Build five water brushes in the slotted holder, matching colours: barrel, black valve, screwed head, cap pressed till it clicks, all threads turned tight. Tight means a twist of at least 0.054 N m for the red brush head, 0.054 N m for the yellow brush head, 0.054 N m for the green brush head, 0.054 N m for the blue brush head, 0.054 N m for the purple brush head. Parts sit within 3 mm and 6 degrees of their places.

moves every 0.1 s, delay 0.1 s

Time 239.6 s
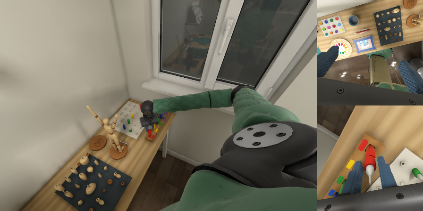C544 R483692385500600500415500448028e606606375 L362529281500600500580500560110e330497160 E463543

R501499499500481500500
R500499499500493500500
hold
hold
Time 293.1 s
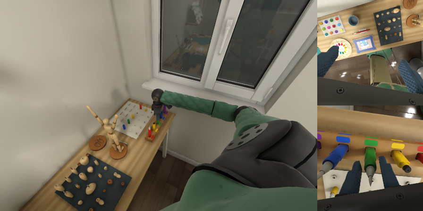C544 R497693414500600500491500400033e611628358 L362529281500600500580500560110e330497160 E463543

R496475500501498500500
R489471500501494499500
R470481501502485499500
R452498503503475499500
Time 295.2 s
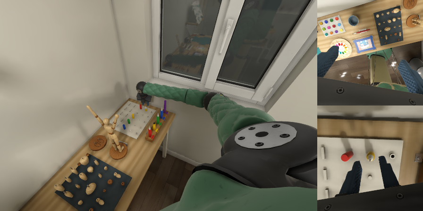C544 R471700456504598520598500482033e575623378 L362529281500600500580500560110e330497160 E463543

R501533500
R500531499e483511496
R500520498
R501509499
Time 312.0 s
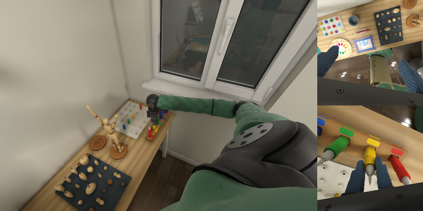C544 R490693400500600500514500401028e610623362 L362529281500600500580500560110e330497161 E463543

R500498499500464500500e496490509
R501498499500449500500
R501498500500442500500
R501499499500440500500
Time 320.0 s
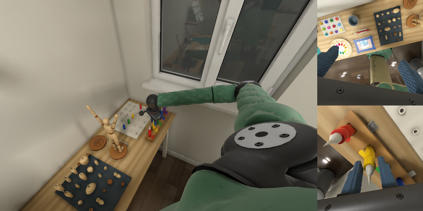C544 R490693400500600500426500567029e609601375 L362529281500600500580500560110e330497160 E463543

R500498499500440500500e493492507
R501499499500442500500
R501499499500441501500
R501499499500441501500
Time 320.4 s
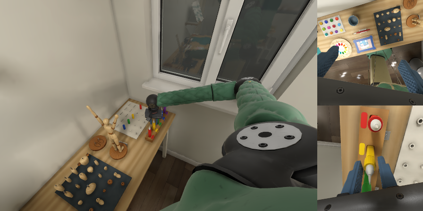C544 R490693400500600500401500489029e608597377 L362529281500600500580500560110e330497160 E463543

R500498499500443500500
R500498499500450500500
R500498499500460500500
R501499499500475500500
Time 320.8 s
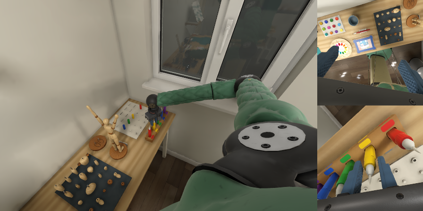C544 R490693400500600500432500427029e608595378 L362529281500600500580500560110e330497160 E463543

hold
R500498499500497500500
hold
R500498499500500500489
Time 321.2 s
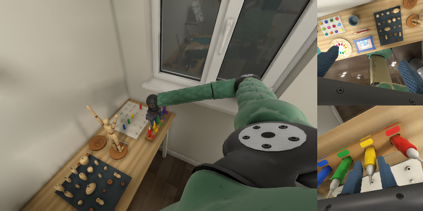C544 R490693399500600500440500420029e608595378 L362529281500600500580500560110e330497160 E463543

R500499500500508500500
R500499500501519500500e495502502
R501499499501534500500
R501499499500547500500
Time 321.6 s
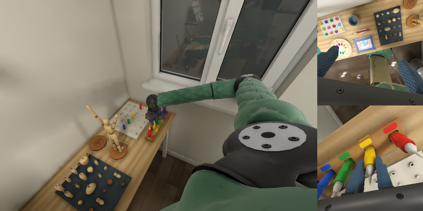C544 R490693400500600500422500438020e608595378 L362529281500600500580500560110e330497160 E463543

R501499499500556500497
R500500499500559500500
R500500499500559500500
R501500499500560500500e496510498
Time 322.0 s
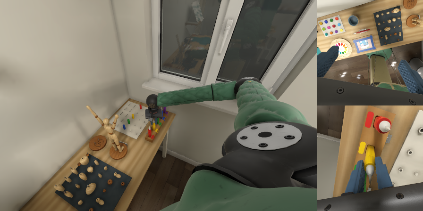C544 R490693400500600500401500514020e608599376 L362529281500600500580500560110e330497160 E463543

R500500499500561500500
R500500499500560500500
R500500499500560500500
R501500499500561500500
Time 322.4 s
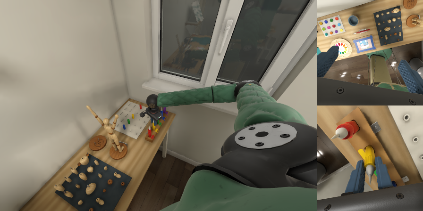C544 R490693400500600500445500583020e609602375 L362529281500600500580500560110e330497160 E463543

R500500499500561500500e495511498
R500500499500560500500
R500500499500561500500
R500500499500561500500
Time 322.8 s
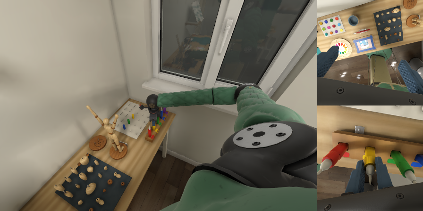C544 R490693400500600500527500596020e610605373 L362529281500600500580500560110e330497161 E463543

R500499499500561500500
R501499499500561500500
R501499499500561500500e496513496
R501499498500561500500
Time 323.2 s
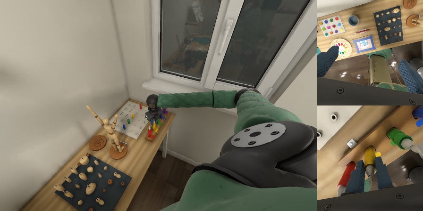C544 R490693400500600500590501543020e611610370 L362529281500600500580500560110e330497160 E463543

R500499499500561499500
R500499499500560500506
R500499499500559500500e495515494
R500499499500560500500
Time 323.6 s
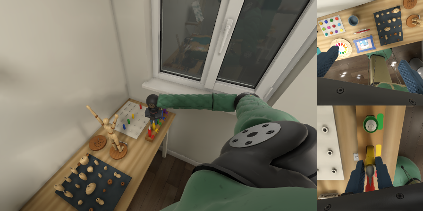C544 R490693400500600500592500460020e611615367 L362529281500600500580500560110e330497160 E463543

R500499499500560500500
R500499499501561500500
R500499499501555500500e495516492
R501499499500544500500
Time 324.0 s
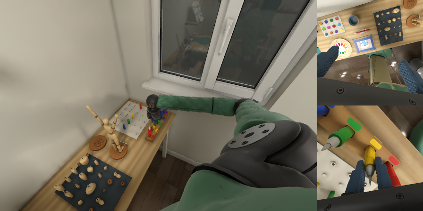C544 R490693400500600500533500406021e610621363 L362529281500600500580500560110e330497160 E463544

R500499499500528500500
R500499499500513500500
hold
hold
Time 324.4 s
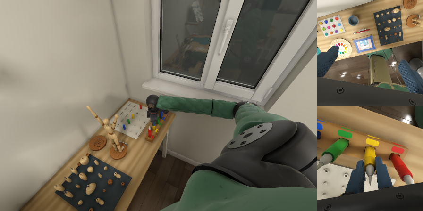C544 R490693400500600500508500400020e610623362 L362529281500600500580500560110e330497161 E463543

hold
R501499499500500500513
hold
hold
hold
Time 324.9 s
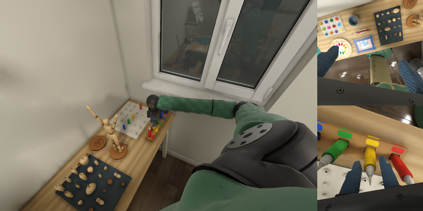C544 R490694400500600500508500400033e610623362 L362529281500600500580500560110e330497160 E463543

R500495499
R500490499
R499481500
R496473500500499500500
R484477501500498500500
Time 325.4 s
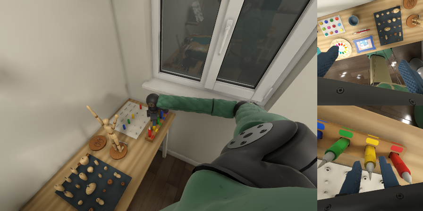C544 R490689400500600500508500400033e610621363 L362529281500600500580500560110e330497160 E463543

R466493502500495500500
R451509503500494500500e448526512
R444515504500493500500e441526512
R442517505501493500500
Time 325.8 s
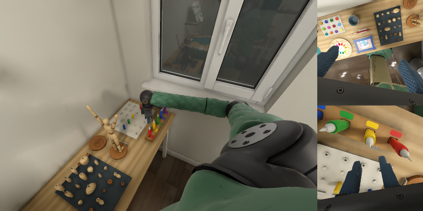C544 R475687401500600499515499401033e594629367 L361529281500600500580500560110e330497161 E463543

R443518505501492500500
R446518504501493500500
R445517504500493501500
R447516504500493501500e441512504
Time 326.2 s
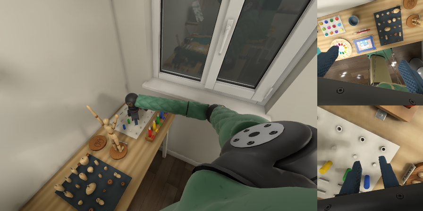C544 R452695403500600500525500403033e571637369 L362529281500600500580500560110e330497160 E463543

R454514504501494500500e447507504
R465511503501495500500
R477507502
R489503501500498501500
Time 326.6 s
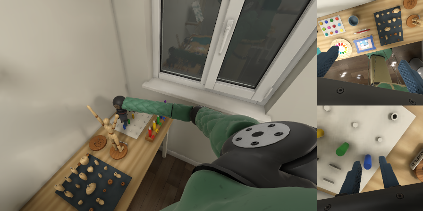C544 R434701405501600500533500406033e555639370 L362529281500600500580500560110e331497160 E463543

R497500500
hold
hold
hold
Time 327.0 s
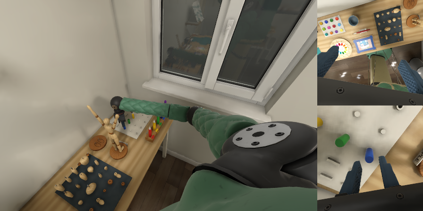C544 R432702405500600500534500406033e554639370 L362529281500600500580500560110e331497160 E463543

hold
hold
R502499501
hold
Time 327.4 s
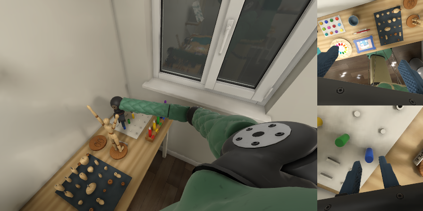C544 R432702405500600500534500406033e554639370 L362529281500600500580500560110e331497160 E463543

hold
hold
hold
R501503500
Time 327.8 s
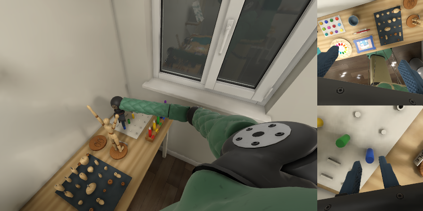C544 R432702405500600500534500406033e554639370 L362529281500600500580500560110e331497160 E463543

R501509500
R501517500
R502521500
R502519500
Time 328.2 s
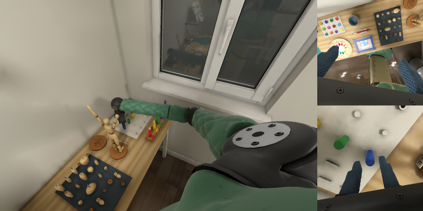C544 R432707405500600500534500406033e553642368 L362529281500600500580500560110e331497160 E463543

R502513500
R501506500
R501503500
hold
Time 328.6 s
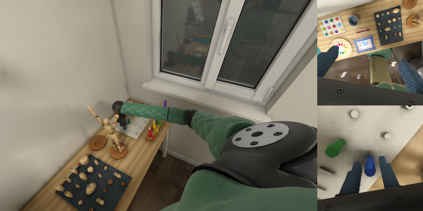C544 R433712406500600500534500406033e553643367 L362529281500600500580500560110e331497160 E463543

hold
R501498500500500500467
hold
R501499499
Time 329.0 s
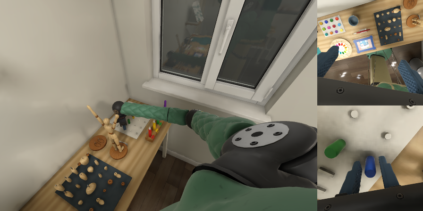C544 R433713406500600500534500406017e553643367 L362529281500600500580500560110e331497160 E463543

hold
hold
R501499500
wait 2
R501493500
R503485500e497494505
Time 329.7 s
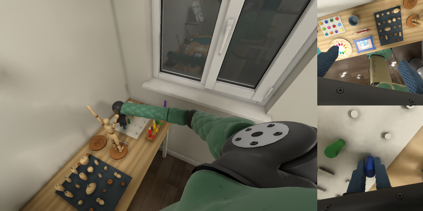C544 R433712406500600500534500406017e553643367 L362529281500600500580500560110e331497160 E463543

R510473503500497500500e505488509
R520465506500492500500e515484512
R534461510500487500500e527480513
R544462513500483500500e536476513
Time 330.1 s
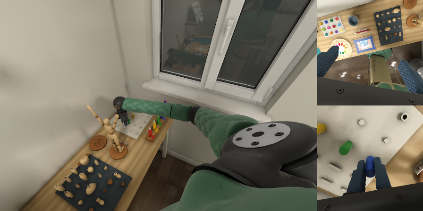C544 R440700408500600500543500410017e562636371 L362529281500600500580500560110e331497160 E463544

R551464516500480500500e541472512
R554467517499478500500e543471510
R556470518499477500500e544470508
R556472518499477500500
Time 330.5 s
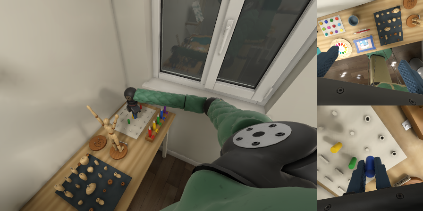C544 R460686415500600500568500427017e581624375 L362529281500600500580500560110e330497160 E463543

R556473518500477500500
R557474518500477500500
R559476518500477500500
R558481518500477499500
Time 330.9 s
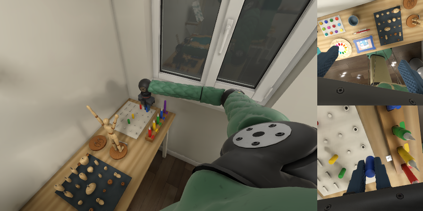C544 R483676422499600500588501453017e601610375 L362529281500600500580500560110e330497160 E463543

R554486516500478499500e533471496
R546492514500481500500
R534494511500486500500
R521496506500491500500
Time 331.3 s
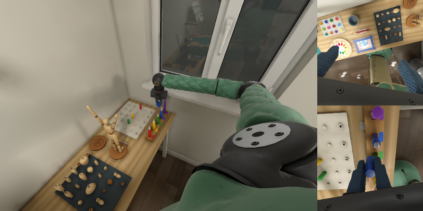C544 R502672429500600500598501478017e614599372 L362529281500600500580500560110e329497160 E463543

R510497502
hold
hold
hold
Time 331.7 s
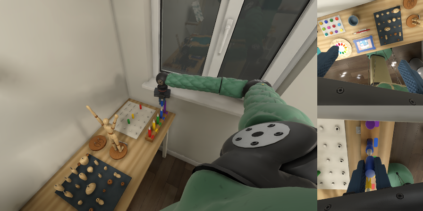C544 R505672430500600500598500482017e616598371 L362529281500600500580500560110e330497160 E463543

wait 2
R499498498
hold
R499498498
hold
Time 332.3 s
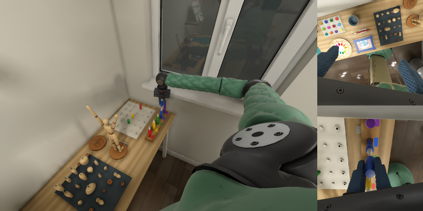C544 R504672429500600500598500482017e616598372 L362529281500600500580500560110e330497160 E463543

hold
R499503498
R499508498
R499513498
R500514499
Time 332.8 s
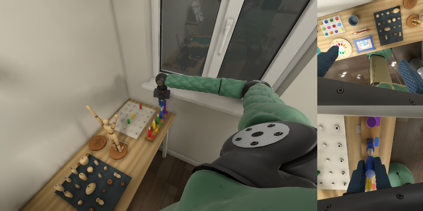C544 R504675429500600500598500482017e616599371 L362529281500600500580500560110e330497160 E463543

R500517499
R500518499
R500517499
R501514498
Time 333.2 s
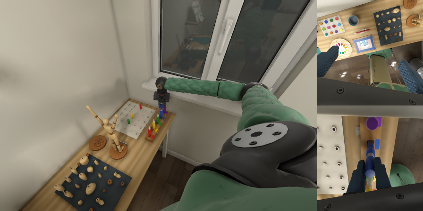C544 R504682429500600500598500482017e614603371 L362529281500600500580500560110e330497160 E463543

R500512498
R500510498
R500513498
R501512499
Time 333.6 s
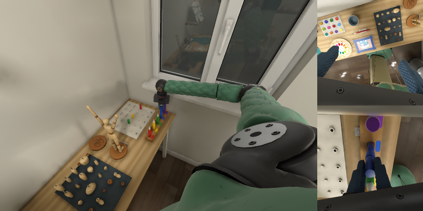C544 R504685430500600501598501482017e614604372 L362529281500600500580500560110e330497161 E463543

R501501499
R501491499
R501489499499500500500
hold
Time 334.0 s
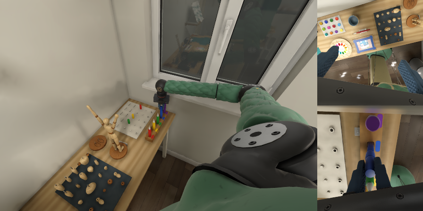C544 R504684429500600501598500482017e614603371 L361529282500600500580500560110e330497161 E463543

R501494497
hold
hold
hold
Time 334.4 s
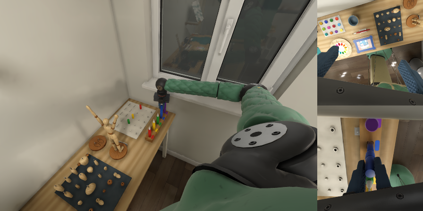C544 R504682429500600501598500482017e615603371 L362529281500600500580500560110e330497160 E463543

hold
R500504499
R500507499
R500506498
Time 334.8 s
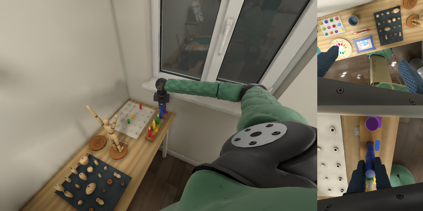C544 R504684429500600500598500482017e614603371 L362529281500600500580500560110e330497160 E463543

R500501498500500500514
hold
hold
hold
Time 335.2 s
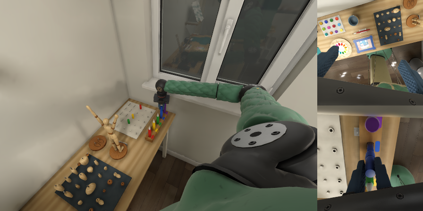C544 R504685429500600500598500482031e614604371 L362529281500600500580500560110e330497160 E463543

R500497499
R500492499
R499486499
R494476498500499500500e494495506
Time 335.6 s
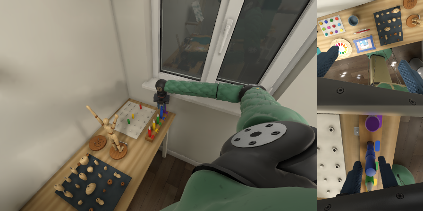C544 R504683429500600500598500482031e614603371 L362529281500600500580500560110e330497160 E463543

R486470496500498500500
R469472494500496500500
R452480491500494500500
R441493490500493500500
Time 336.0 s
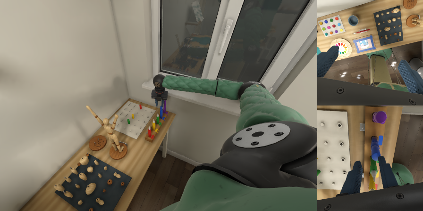C544 R495673428500600500599500486031e607604375 L362529281500600500580500560110e329497160 E463543

R440505490500494500500
R442515490500494500500e445525512
R445519490500494500500
R447522491501494500500
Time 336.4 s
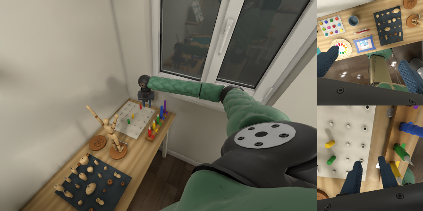C544 R472677424500600500600500495031e587613379 L362529281500600500580500560110e330497160 E463543

R449526491501494500500
R451532491500494501500
R457535492500495501500
R463536493500496500500e455519497
